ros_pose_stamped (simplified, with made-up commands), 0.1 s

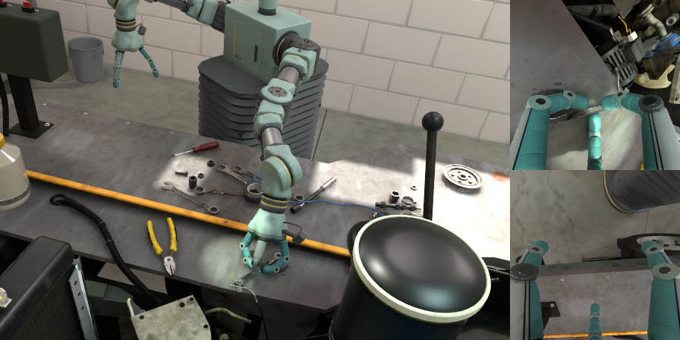R 507 -107 122, 0 0 -100, 0 100 0, 142, tips 0 -82 147, 71 41 147, -71 41 147. L 634 688 -13, 42 27 -87, 75 44 50, 20, tips 0 18 132, 15 -9 133, -16 -9 133. Camera 1146 1161 796, -56 -57 -60, -75 65 9
right_pose: {position: {x: 0.5074, y: -0.1066, z: 0.1216}, orientation: {x: -0.001, y: -1.000, z: 0.001, w: 0.001}}
right_gripper: {position: 0.1421}
right_thumb: {thumb_x: 0.0000, thumb_y: -0.0818, thumb_z: 0.1467}
right_index: {index_x: 0.0707, index_y: 0.0408, index_z: 0.1467}
right_middle: {middle_x: -0.0707, middle_y: 0.0408, middle_z: 0.1467}
left_pose: {position: {x: 0.6335, y: 0.6884, z: -0.0131}, orientation: {x: 0.478, y: 0.840, z: 0.229, w: 0.118}}
left_gripper: {position: 0.0200}
left_thumb: {thumb_x: 0.0000, thumb_y: 0.0178, thumb_z: 0.1322}
left_index: {index_x: 0.0154, index_y: -0.0092, index_z: 0.1328}
left_middle: {middle_x: -0.0156, middle_y: -0.0095, middle_z: 0.1326}

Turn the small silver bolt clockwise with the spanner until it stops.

right_pose: {position: {x: 0.5074, y: -0.1065, z: 0.1216}, orientation: {x: -0.001, y: -1.000, z: 0.001, w: 0.001}}
left_pose: {position: {x: 0.6340, y: 0.6890, z: -0.0131}, orientation: {x: 0.478, y: 0.839, z: 0.229, w: 0.118}}
left_gripper: {position: 0.0198}
left_index: {index_x: 0.0152, index_y: -0.0093, index_z: 0.1328}
left_middle: {middle_x: -0.0154, middle_y: -0.0093, middle_z: 0.1325}
